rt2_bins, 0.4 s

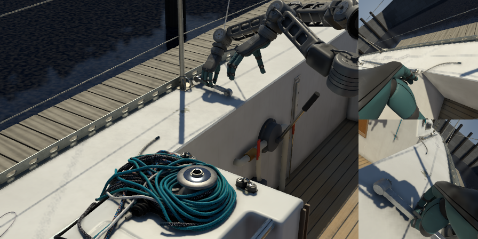R 443 -682 32, 1 1 -100, 78 63 2, 7, tips 17 37 123, 21 60 125, 4 58 124, -12 55 121. L 520 -71 348, 0 0 -100, -100 0 0, 96, tips 15 12 123, 21 -106 124, 4 -106 125, -13 -107 122. Base. Camera 1145 1488 1056, -21 -86 -47, -97 25 -2

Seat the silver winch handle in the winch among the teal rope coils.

0 127 128 170 128 128 128 255 128 128 128 128 128 128 128 128 128 128 128 128 128 128 128 128 128 128 0 128 128 128 128 128 128 128 128 128 128 128 128 128 128 128
